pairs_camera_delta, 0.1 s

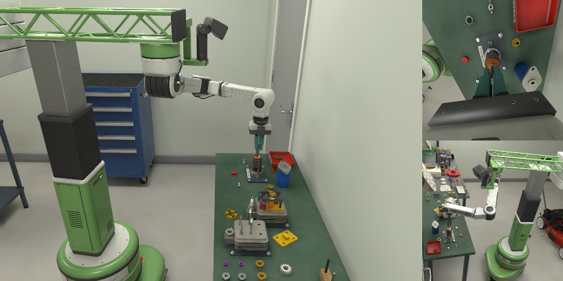R 220 29 1439, 0 90 43, 100 1 -2, 10. Base. Camera 807, 0 -90 -44

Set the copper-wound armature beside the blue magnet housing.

position x=+0 y=-4 z=-2 rotation rx=+0.0 ry=+0.0 rz=-0.1 grip=-10 | base forward=+0 left=+0 turn_left=+0.0
